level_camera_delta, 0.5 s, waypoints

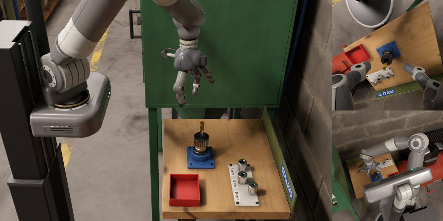R 76 773 1232, 2 99 -13, 51 10 86, 74, tips 0 -50 176, 30 125 157, 0 47 178, -30 125 157. Camera 1028, 0 56 83, 100 0 0

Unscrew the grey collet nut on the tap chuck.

R536527462512566497500t500500500i500500500m500501500r500500500
